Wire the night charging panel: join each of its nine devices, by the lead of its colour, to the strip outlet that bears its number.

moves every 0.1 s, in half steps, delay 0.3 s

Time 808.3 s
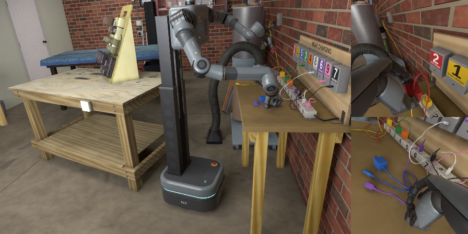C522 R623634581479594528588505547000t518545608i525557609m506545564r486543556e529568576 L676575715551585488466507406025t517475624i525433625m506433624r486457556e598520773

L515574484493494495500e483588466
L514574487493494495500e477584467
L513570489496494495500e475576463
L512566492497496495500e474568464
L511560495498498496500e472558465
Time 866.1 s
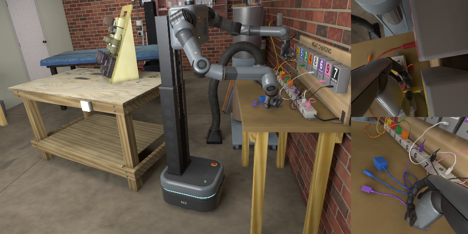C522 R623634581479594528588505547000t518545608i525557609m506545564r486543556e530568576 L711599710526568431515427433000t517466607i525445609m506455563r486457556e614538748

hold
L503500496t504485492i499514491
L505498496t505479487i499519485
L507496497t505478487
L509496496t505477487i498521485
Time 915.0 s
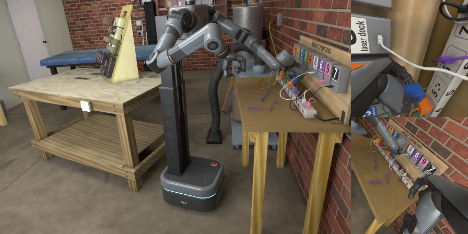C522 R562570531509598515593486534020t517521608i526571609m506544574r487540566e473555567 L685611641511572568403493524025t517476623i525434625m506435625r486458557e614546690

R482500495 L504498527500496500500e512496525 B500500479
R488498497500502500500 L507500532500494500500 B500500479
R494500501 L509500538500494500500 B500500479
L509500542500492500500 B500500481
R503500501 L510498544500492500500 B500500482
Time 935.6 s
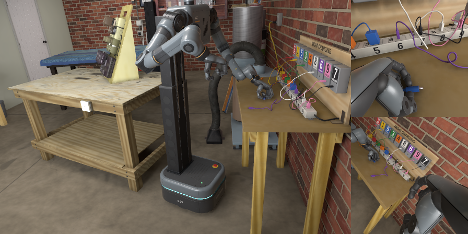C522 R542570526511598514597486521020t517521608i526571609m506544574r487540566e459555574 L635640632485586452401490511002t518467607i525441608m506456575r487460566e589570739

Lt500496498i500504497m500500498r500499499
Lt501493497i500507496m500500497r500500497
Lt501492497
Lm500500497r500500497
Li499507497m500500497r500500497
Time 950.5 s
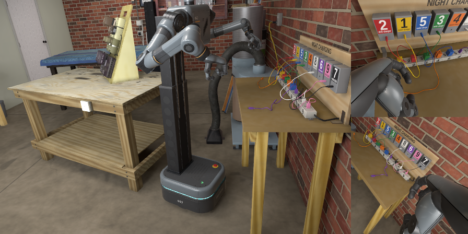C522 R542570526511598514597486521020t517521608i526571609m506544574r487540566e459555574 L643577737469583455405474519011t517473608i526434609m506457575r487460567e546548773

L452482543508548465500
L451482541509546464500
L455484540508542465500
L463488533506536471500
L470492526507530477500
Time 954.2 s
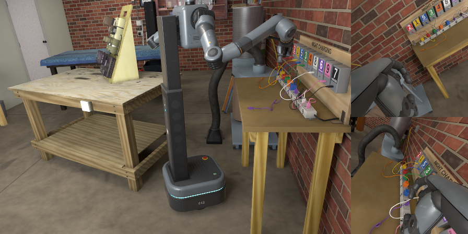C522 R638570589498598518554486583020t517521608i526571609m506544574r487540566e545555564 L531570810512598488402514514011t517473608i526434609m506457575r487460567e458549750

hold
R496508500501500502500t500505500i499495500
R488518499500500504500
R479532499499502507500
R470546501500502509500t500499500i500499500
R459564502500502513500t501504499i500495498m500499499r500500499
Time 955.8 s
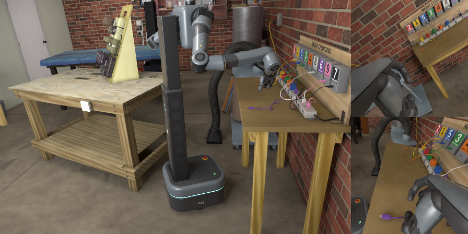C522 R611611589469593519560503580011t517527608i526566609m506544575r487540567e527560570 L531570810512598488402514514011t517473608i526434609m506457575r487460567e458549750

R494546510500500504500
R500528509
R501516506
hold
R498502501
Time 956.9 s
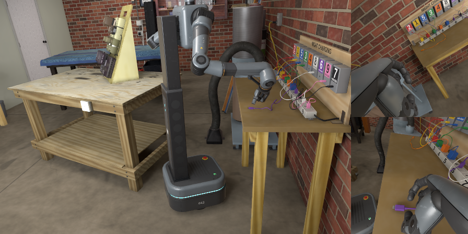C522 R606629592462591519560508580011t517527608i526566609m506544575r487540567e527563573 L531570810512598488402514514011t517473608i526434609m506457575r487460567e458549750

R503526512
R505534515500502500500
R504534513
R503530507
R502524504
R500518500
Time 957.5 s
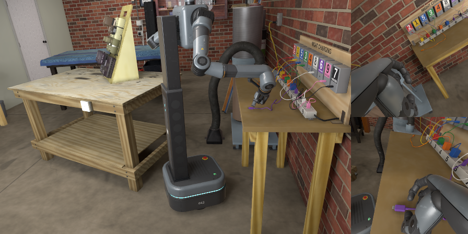C522 R607634595462590519560508579011t517527608i526566609m506544575r487540567e529565575 L531570810512598488402514514011t517473608i526434609m506457575r487460567e458549750

R500512500
R500508500
hold
hold
hold
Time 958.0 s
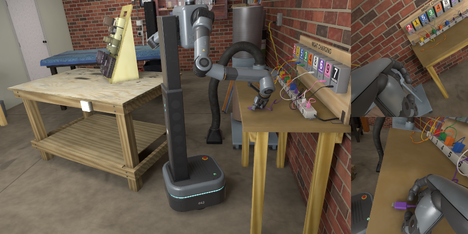C522 R607640596462590520560508579011t517527608i526566609m506544575r487540567e531567577 L531570810512598488402514514011t517473608i526434609m506457575r487460567e458549750

hold
Rt499499500
hold
Rt500505500i500496500
R500504500t500505500i500495500
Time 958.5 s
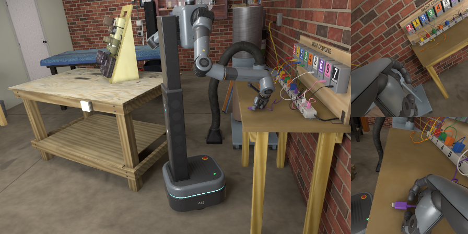C522 R607640596462591519560508579011t518527608i526566609m506544575r487540567e531567577 L531570810512598488402514514011t517473608i526434609m506457575r487460567e458549750

R502506499
Ri500495500
R499508498i499495500
hold
R499510498t499502501i500496501
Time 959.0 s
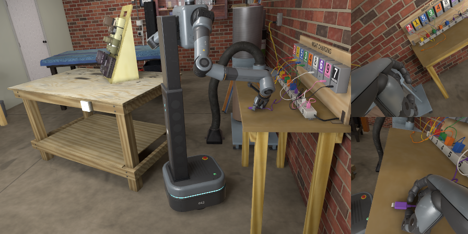C522 R608640596462591520560508579005t518531607i525561609m506544575r487540567e531567577 L531570810512598488402514514011t517473608i526434609m506457575r487460567e458549750

Rt499503501i500496501
Ri500501501
Rt500502500i500497499m500500499r500500499
Rt500507498i500493496m500500497r500500497
Rt500510496i499489494
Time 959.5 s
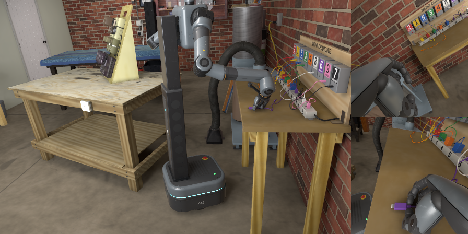C522 R608640596463591520561508579001t518532607i525556609m506544575r487540567e531567577 L531570810512598487402514514011t517473608i526434609m506457575r487460567e458549750

Rm500500497r500500497
Rm500500497r500500497
Rm500500497r500500497
hold
Rm500500497r500500497
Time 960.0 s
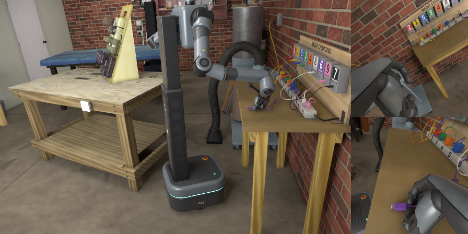C522 R608640596463591519561508579001t518532607i525556609m506544572r487540564e531567577 L531570810512598487402514514011t517473608i526434609m506457575r487460567e458549750

R499508498
R499504498
R499496498m500500497r500501498
R499486498501502502500
R499470498501504502500t501507498i499494498m500500497r500501498
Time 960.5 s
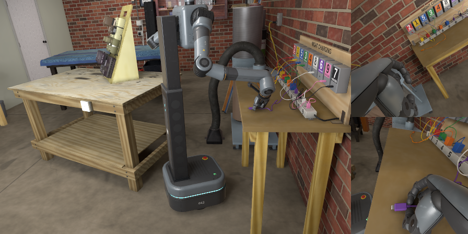C522 R608640596462591519561508579001t517533607i525556609m506544567r487540559e531567577 L531570810512598488402514514011t517473608i526434609m506457575r487460567e458549750

R500458500500506500500t501503499i500497499m500501498r500501498
R500446500500510500500t501502500i500498500
R498440501501514502500t502503499i500497499r500501499
R502438499501518502500
R506440499501522502500t501504499
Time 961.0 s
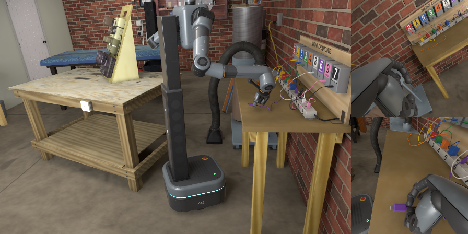C522 R608633596463590521563508577000t516536606i524551608m506545564r487542557e529566576 L531570810512598488402514514011t517473608i526434609m506457575r487460567e458549750

R513448498501528502500
R520456499501536502500m500500501r500500501
R527468500502546504500i499496498
R531476500502554504500t502505498i500495497
R535484499500558504500t502506498
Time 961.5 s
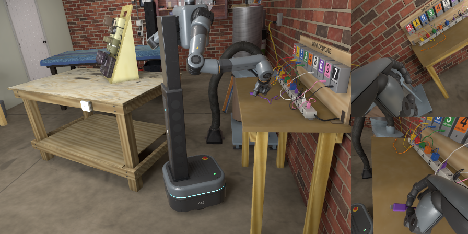C522 R610618595467590529578510562000t517536607i524551608m506545563r486543556e521563575 L531570810512598488402514514011t517473608i526434609m506457575r487460567e458549750

R538486500500560504500i500494497e483522539
R538488501501562502500t502507497
R539486503501562502500t502508497i500493496
R539486503500562504500t502509496i499492495
R540488505500562504500i499491495
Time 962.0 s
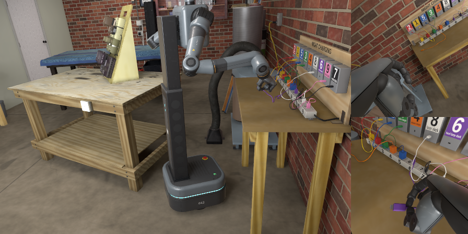C522 R620612596485588544599513508000t517537607i524551609m506545564r486543557e515567584 L531570810512598488402514514011t517473608i526434609m506457575r487460567e458549750

R539488503499562503500t502510495i499490494
R538488504499562503500
R538488506500562504500t503511494i499489493e527526542
R539488508500562504500e533518517
R540488505500562504500e539514512
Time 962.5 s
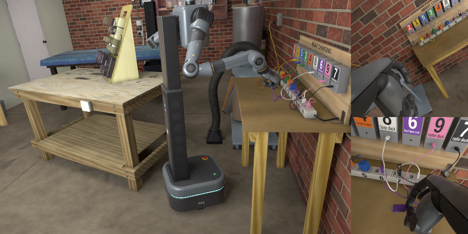C522 R631608596506588547589516457000t516537608i524550609m506545564r486543557e517574595 L531570810512598488402514514011t517473608i526434609m506457575r487460567e458549750

R540488505502562504500e548514508
R540488505500562504500e559516516
R540486505500562504500e568514512
R541486507500562504500e577510516
R541488507500564504500e584508517
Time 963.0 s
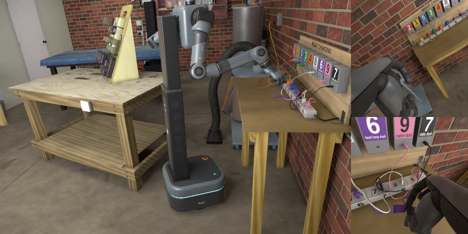C522 R642605597528588537550520416000t516537608i524550609m506545564r486543557e526579602 L531570810512598488402514514011t517473608i526434609m506457575r487460567e458549750

R543486506500564504500e590504521
R544486503500562504500e593498531
R546490502502558504500e594490524
R549492501501554502500e594482519
R552492497499548503500e590478525
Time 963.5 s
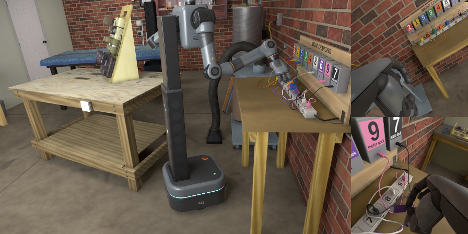C522 R655601598541590515487521403000t516537608i524550609m506545564r486543557e553582609 L531570810512598488402514514011t517473608i526434609m506457575r487460567e458549750

R551492495499542503500e585472530
R547496495501532502500
R541498493501522502500
R529500495500514500500
R518498496500508500500t503510496i499491494m500500499r500500499
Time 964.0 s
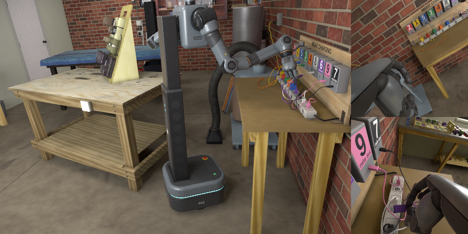C522 R667599597541591498450521416000t516537608i524550609m506545564r486543557e572577614 L531570810512598488402514514011t517473608i526434609m506457575r487460567e458549750

Rt503509496i500492494
Rt502506498i499495497
R500500500
hold
hold
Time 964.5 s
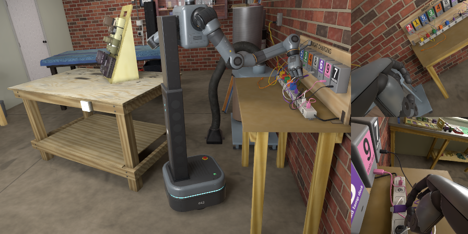C522 R673599596540592494442520421000t516537608i524550609m506545563r486543556e582572617 L531570810512598488402514514011t517473608i526434609m506457575r487460567e458549750

hold
R510502497502502499500
R522504494504506500500
R533506491507506501500
R537508489508506503500
R535506490507506501500t502506497i499494496
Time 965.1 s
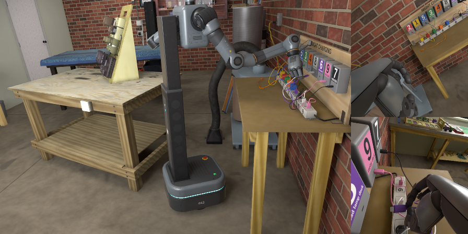C522 R673600596540591495442521421000t516537608i524550610m506545563r486543556e583572617 L531570810512598488402514514011t517473608i526434609m506457575r487460567e458549750

R529502491504504500500t503508496i500493495
R521500492t502506497i499494496
R516500497
R513500498
R510498497
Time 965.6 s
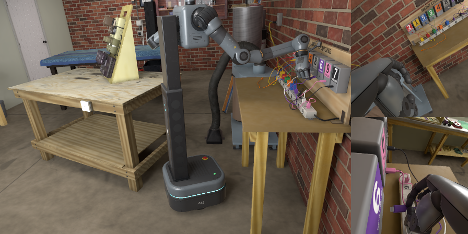C522 R683601594539592498437525426000t516537608i524550610m506545563r486543556e593564618 L531570810512598488402514514011t517473608i526434609m506457575r487460567e458549750

R506496499
R504492500
R504488500t503507496i500493495
R504488500t503508496i499492494
R504490500t503509496i499491494
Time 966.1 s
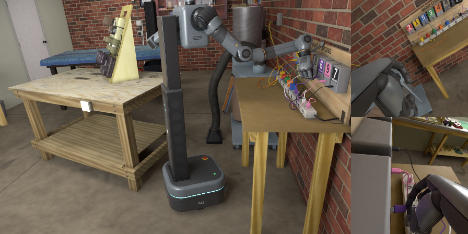C522 R685601593538592498437525426000t515537608i524550610m506545563r486543556e595563618 L531570810512598488402514514011t517473608i526434609m506457575r487460567e458549750

R503492501t503510495i499490493
Rt503511494
Rt504511494i499489492
R502500499t503510495i499490493
Rt503506497i499493495
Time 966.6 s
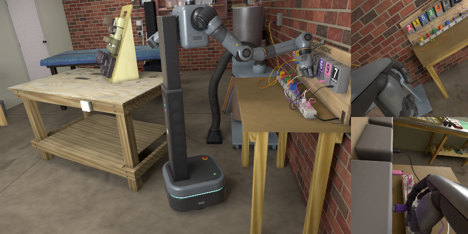C522 R686598594539592498437525426000t515538608i524550610m506545563r486543556e595562618 L531570810512598488402514514011t517473608i526434609m506457575r487460567e458549750

hold
R503498501t503509496i499491494r500500501
R504498500t504511494i499489492
R507496501t504513494i499488491
R507496501t505514493i499486490
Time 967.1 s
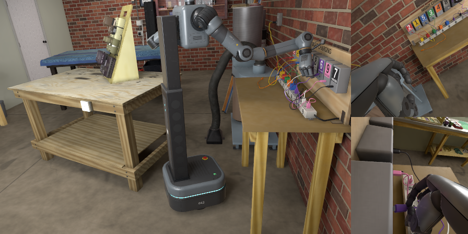C522 R686598593539592498437525426000t515538607i524550610m506545563r486543556e595562618 L531570810512598488402514514011t517473608i526434609m506457575r487460567e458549750

Rt505515492i499485489
R502500499t504511494i499488491r500500499
R502500499t503507497i499492494
Rt504506497
hold
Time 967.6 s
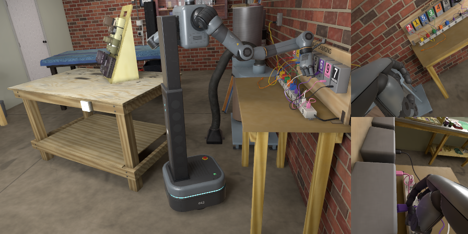C522 R687598594539592498437525426000t515540607i524550610m506545563r486543557e596561619 L531570810512598488402514514011t517473608i526434609m506457575r487460567e458549750

hold
R504500500
R506500499
R508498498
R506498499
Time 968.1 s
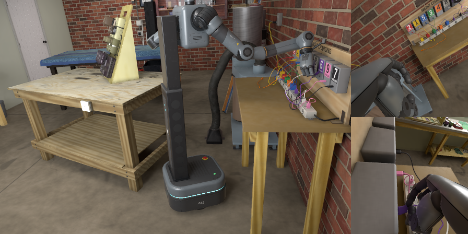C522 R687598594539592498437525426000t515540607i524550610m506545563r486543556e597561619 L531570810512598488402514514011t517473608i526434609m506457575r487460567e458549750

R504500500t504508496i499491493
Rt504509495i499489492
R502500499t504511494i499488491
Rt504509495i499490492
Rt504508496i499491493
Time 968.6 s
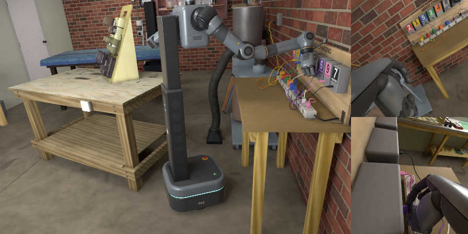C522 R689598594539592498438525426000t515540607i524550609m506545563r486543556e598560619 L531570810512598488402514514011t517473608i526434609m506457575r487460567e458549750

R502500499t504506497i500492494
hold
R504500498
Rt504508496i499491493
Rt504509495i499489492
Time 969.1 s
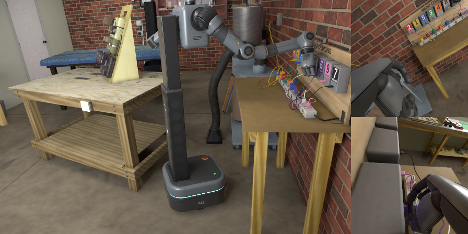C522 R689598593539592498438525426000t514540607i524549609m506545563r486543556e598560619 L531570810512598488402514514011t517473608i526434609m506457575r487460567e458549750

R503498501500502500500t505511495i499488491
Rt505512494i499487490
Rt506514492i499485488
hold
hold
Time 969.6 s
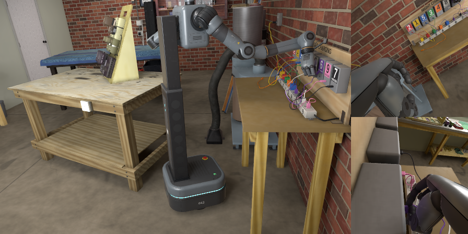C522 R689598593539592498437525426000t514541607i524549609m506545563r486543556e598559619 L531570810512598488402514514011t517473608i526434609m506457575r487460567e458549750

hold
R504500503
hold
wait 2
Rt505514492
hold
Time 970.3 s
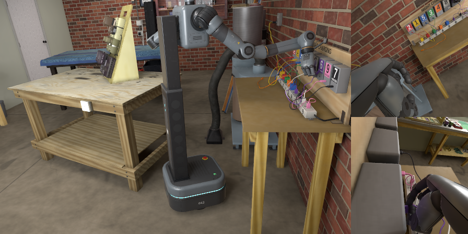C522 R689597594539592498437525426000t514541607i524550610m506545563r486543556e598559619 L531570810512598488402514514011t517473608i526434609m506457575r487460567e458549750

hold
Rt505513493i499486489
R500500500499500498500t505512494
R500500500497502493500t505511494i499487490
R498502501494504487500
R498502501496502487500
R500502500497502490500t504509496i499489492
Rt504505498i500492495
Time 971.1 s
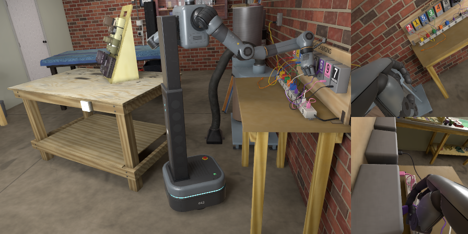C522 R689597594542590496437526427000t514541607i524550610m506545563r486543556e597560619 L531570810512598488402514514011t517473608i526434609m506457575r487460567e458549750

Rt504504498i500494495
hold
R500500500
hold
Rt503500499i500499497m500499502r500499503
